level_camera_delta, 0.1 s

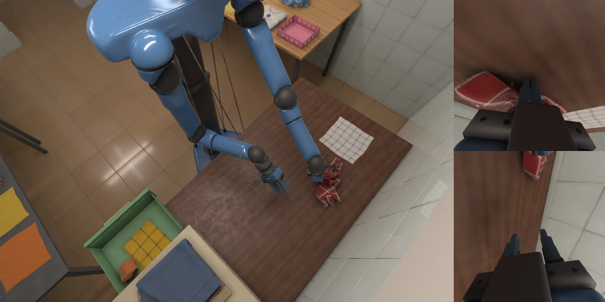R 168 1064 287, 52 67 -53, 67 -71 -23, 44. L 385 1212 388, 30 95 -3, 11 -1 99, 3. Base. Camera 1232, -8 90 42, 100 8 0

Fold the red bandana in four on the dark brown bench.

R500500500 L500500500500500500502 B500500500
